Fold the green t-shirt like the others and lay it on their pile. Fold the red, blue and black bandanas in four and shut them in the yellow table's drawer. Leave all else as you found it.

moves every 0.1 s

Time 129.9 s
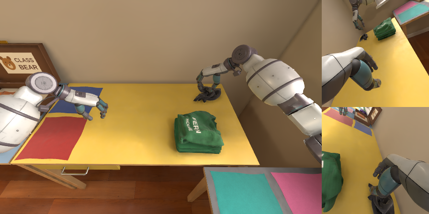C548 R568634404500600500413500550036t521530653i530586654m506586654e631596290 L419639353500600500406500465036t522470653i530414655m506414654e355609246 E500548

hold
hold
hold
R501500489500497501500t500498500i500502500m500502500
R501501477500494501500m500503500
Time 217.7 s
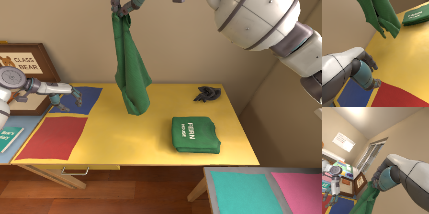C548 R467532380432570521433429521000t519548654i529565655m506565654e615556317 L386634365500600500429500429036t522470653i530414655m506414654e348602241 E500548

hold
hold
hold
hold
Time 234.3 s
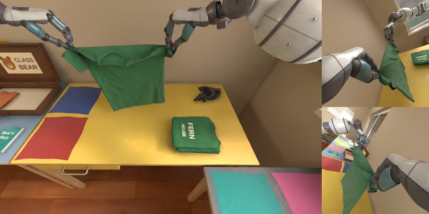C548 R512564388463591519420458543000t519548654i529565655m506565654e639552299 L405564388537591520420542457000t522447653i529428654m506433654e363593281 E500548

hold
hold
hold
hold
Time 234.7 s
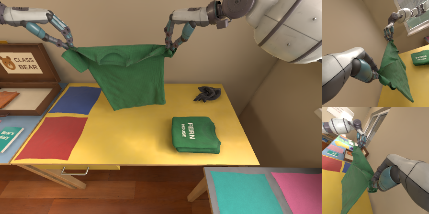C548 R512564388463591519420458543000t519548654i529565655m506565654e639552299 L405564388537591520420542457000t522447653i529428654m506433654e363593281 E500548

hold
hold
hold
hold
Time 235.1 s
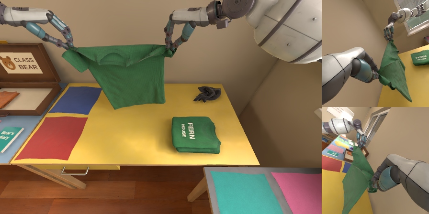C548 R512564388463591519420458543000t519548654i529565655m506565654e639552299 L405564388537591520420542457000t522447653i529428654m506433654e363593281 E500548

hold
hold
hold
hold
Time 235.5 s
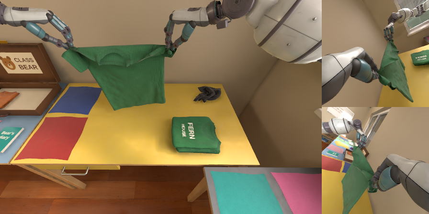C548 R512564388463591519420458543000t519548654i529565655m506565654e639553299 L405564388537591520420542457000t522447653i529428654m506433654e363593281 E500548

hold
hold
hold
hold
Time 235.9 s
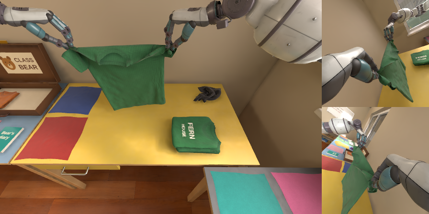C548 R512564388463591519420458543000t519548654i529565655m506565654e639553299 L405564388537591520420542457000t522447653i529428654m506433654e363593281 E500548

hold
hold
hold
hold
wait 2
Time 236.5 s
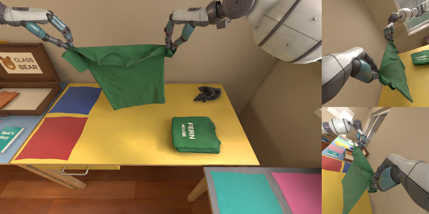C548 R512564388463591519420458543000t519548654i529565655m506565654e639553299 L405564388537591520420542457000t522447653i529428654m506433654e363593281 E500548

R500502489500500499500 L500499489500500501500
R500504477499500497500 L500497478
R500504470498500496500e510492490 L500496470499500502500
R500503469498500496500e510491490 L500495469
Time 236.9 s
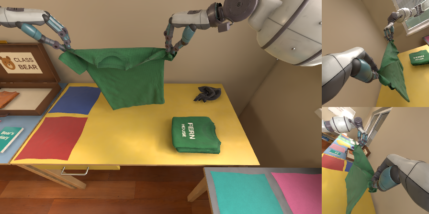C548 R512565381465592518419461543000t519548654i529565655m506565654e642551297 L405563381536591519420541457000t522447653i529428654m506433654e360594275 E500548

R499504471498500497500e510493490 L500496470499500502500
R499506472498500497500 L501498471498500502500e486500478
R500505473498500496500 L501497471e486498478
R500505471498500496500 L500496471499501501500
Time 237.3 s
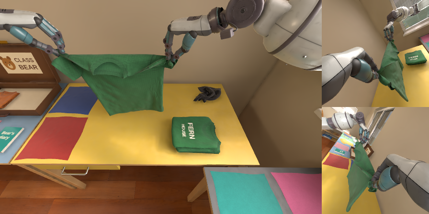C548 R512567369470594516417465544000t519548654i529565655m506565654e645549293 L405562369533593518419538456000t522447653i529428654m506433654e355594267 E500548

R500505471498500496500 L500497470499501501500
R499505471498500496500 L500497470498500502500
R499505472497499496500 L501497471498500502500
R499505473497499497500 L500496472
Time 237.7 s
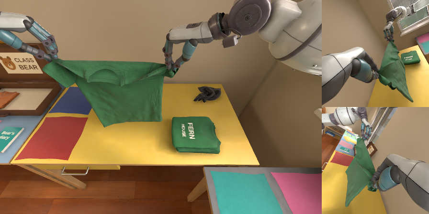C548 R512570358475596514415471545000t519548654i529565655m506565654e648548290 L405561358531594517418535455000t522447653i529428654m506433654e350594259 E500548

R500504478498500498500 L500497478499501501500
R500503485499500498500 L500498485
R500501493 L500499493
hold
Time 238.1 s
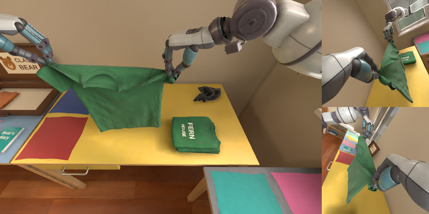C548 R512571351477596512414474545000t519548654i529565655m506565654e649548289 L405560351530594516417534456000t522447653i529428654m506433654e348594254 E500548

L499500500
hold
hold
hold
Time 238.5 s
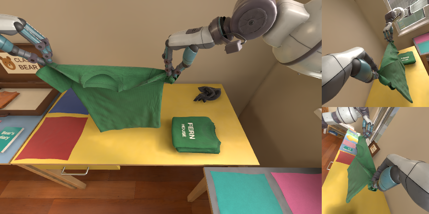C548 R512571351477597512414474545000t519548654i529565655m506565654e649547289 L405560351530594516417534456000t522447653i529428654m506433654e348594254 E500548

L500500500
hold
hold
hold
